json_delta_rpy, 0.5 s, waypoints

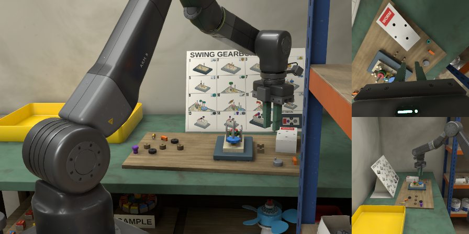R 661 -107 104, 0 0 -100, -31 -95 0, 24. Base. Camera -322 -582 467, 73 61 -30, 63 -77 -4

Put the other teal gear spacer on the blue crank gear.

{"arm": {"position": {"x": 24.6, "y": -80.7, "z": -54.3}, "rotation": {"roll": -0.2, "pitch": -0.1, "yaw": -0.1}}, "base": {"forward": -0.1, "left": 0.1, "turn_left": 0.0}}
